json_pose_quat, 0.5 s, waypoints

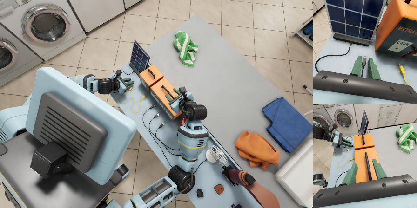R 653 -48 854, 17 75 -65, 99 -13 11, 44. L 593 227 671, 73 -11 -67, -14 -99 0, 19. Base. Camera 371 -185 1685, 22 18 -96, 69 -72 2
{"right": {"position": [0.653, -0.048, 0.854], "rotation": [0.240, -0.667, -0.615, -0.346], "gripper": 0.044}, "left": {"position": [0.593, 0.227, 0.671], "rotation": [0.030, 0.912, -0.065, 0.403], "gripper": 0.019}, "base": [0.000, 0.000, 0.000]}

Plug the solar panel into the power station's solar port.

{"left": {"position": [0.594, 0.226, 0.652]}}
